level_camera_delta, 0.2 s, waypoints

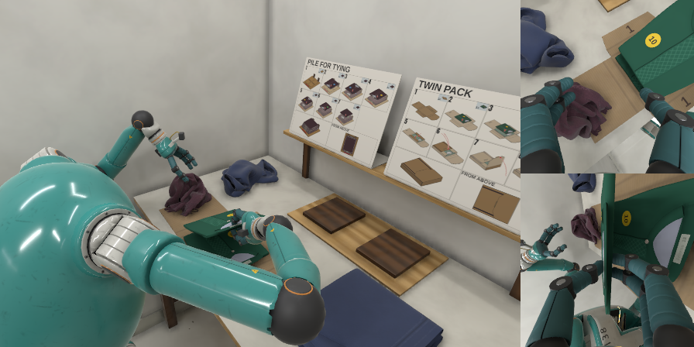R -78 608 821, -49 48 72, 28 88 -39, 4, tips 0 -10 145, 12 12 143, -12 10 144. L -266 563 1094, 58 81 -2, -3 0 -100, 95, tips 0 57 146, 12 -56 147, -12 -55 147. Base. Camera 757, 0 47 89, 100 1 0

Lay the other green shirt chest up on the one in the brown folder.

R495515509504495499496t500527482i500489496m500485495 L500500500500500500501t500500500i500500500m500500500 B500500500
